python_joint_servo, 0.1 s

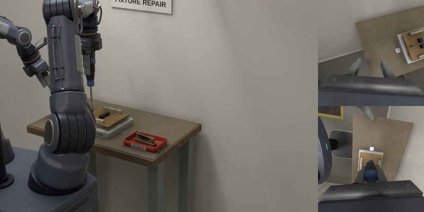R joints -57 48 -37 67 9 82 103, 473 57 209, 0 0 -100, 97 22 0, 29. L joints 40 13 39 115 -30 34 -6, 461 245 119, 39 -16 -91, -37 -93 0, 58. Torso joints 491. Base. Camera -914 -1062 769, 80 48 -37, 52 -86 0
right.servo_j([-1.003, 0.834, -0.647, 1.171, 0.161, 1.427, 1.801])
right.gripper.move(0.029)
left.servo_j([0.693, 0.227, 0.684, 2.016, -0.530, 0.589, -0.113])
left.gripper.move(0.058)
torso.move(0.491)
base.move(0.000, 0.000, 0.000)

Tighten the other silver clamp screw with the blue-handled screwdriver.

right.servo_j([-1.057, 0.875, -0.775, 1.170, 0.258, 1.437, 2.201])
right.gripper.move(0.000)
left.servo_j([0.696, 0.223, 0.687, 2.012, -0.523, 0.594, -0.118])
torso.move(0.488)
